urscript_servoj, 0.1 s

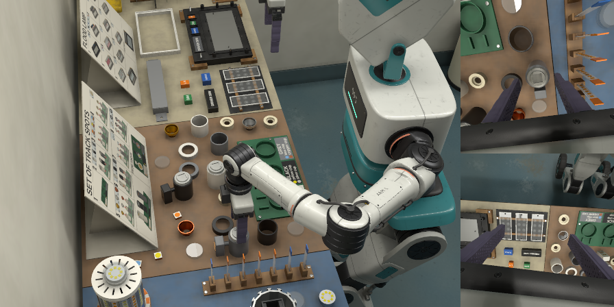R joints 147 78 -111 117 -63 115 -137, 310 -369 268, 0 0 -100, 0 100 0, 128. L joints 108 44 -107 101 -78 84 -121, 467 215 104, 0 0 -100, -8 100 0, 69. Torso joints 279. Base. Camera 571 1162 1422, -6 -67 -74, -100 9 0
servoj([2.5651, 1.3529, -1.9399, 2.0377, -1.0915, 2.0092, -2.3881]) # right
rq_move(0) # right
servoj([1.8851, 0.7760, -1.8617, 1.7598, -1.3636, 1.4645, -2.1170]) # left
rq_move(118) # left
set_torso([0.279])
set_base([0.000, 0.000, 0.0000])

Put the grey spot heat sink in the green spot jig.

servoj([2.5642, 1.3512, -1.9392, 2.0372, -1.0915, 2.0088, -2.3873]) # right
servoj([1.8685, 0.7801, -1.8678, 1.7649, -1.3793, 1.4485, -2.1154]) # left
